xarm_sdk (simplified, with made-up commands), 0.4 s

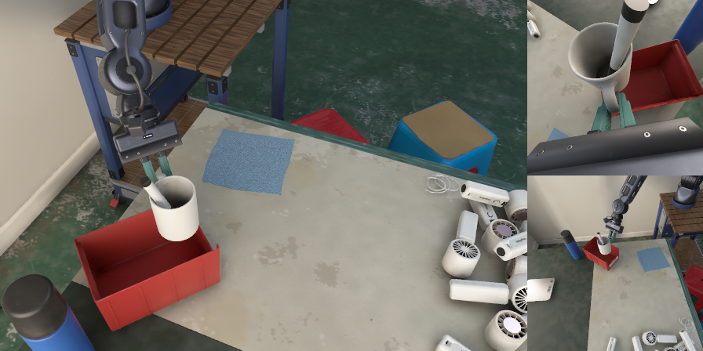R 805 407 190, 38 45 -81, 76 -65 0, 14. Camera 1287 796 873, -63 -25 -73, -38 93 1
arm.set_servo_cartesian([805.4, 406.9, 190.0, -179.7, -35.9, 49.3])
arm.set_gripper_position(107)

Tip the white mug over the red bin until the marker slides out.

arm.set_servo_cartesian([803.1, 409.6, 194.2, -177.2, -36.4, 46.9])
arm.set_gripper_position(0)
